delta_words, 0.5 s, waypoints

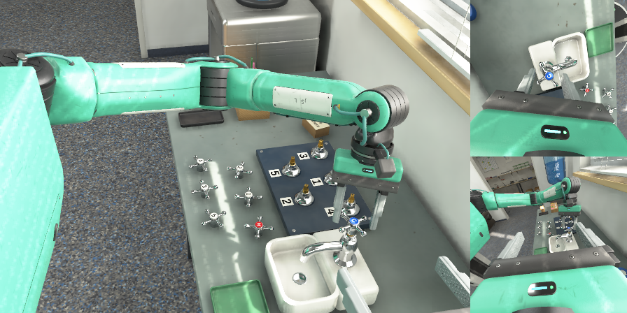R 185 440 328, -19 17 97, 98 4 18, 110. L 225 636 598, -8 96 -27, -97 -2 23, 54. Camera 799, 1 64 77, 100 -1 0

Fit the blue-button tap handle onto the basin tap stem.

R right 0 tipaway 0 L left 43 up 72 away 13 tipnear 6
